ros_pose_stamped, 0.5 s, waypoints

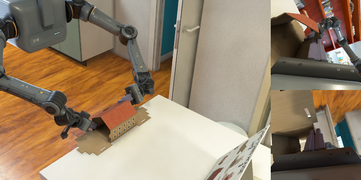R 589 -141 34, -4 74 -67, -100 0 7, 6. L 619 18 98, 5 -100 4, -56 0 83, 1. Base. Camera 1488 -901 987, -55 64 -54, 75 66 3
right_pose: {position: {x: 0.5894, y: -0.1407, z: 0.0345}, orientation: {x: -0.635, y: 0.656, z: 0.310, w: 0.266}}
right_gripper: {position: 0.0056}
left_pose: {position: {x: 0.6194, y: 0.0180, z: 0.0976}, orientation: {x: 0.669, y: -0.186, z: 0.231, w: 0.682}}
left_gripper: {position: 0.0009}
base: {forward: 0.0000, left: 0.0000, turn_left: 0.000}

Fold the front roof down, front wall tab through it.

right_pose: {position: {x: 0.5888, y: -0.1398, z: 0.0343}, orientation: {x: -0.633, y: 0.657, z: 0.313, w: 0.265}}
right_gripper: {position: 0.0176}
left_pose: {position: {x: 0.6186, y: 0.0176, z: 0.0944}, orientation: {x: 0.669, y: -0.188, z: 0.238, w: 0.679}}
left_gripper: {position: 0.0159}
base: {forward: 0.0000, left: 0.0001, turn_left: 0.000}
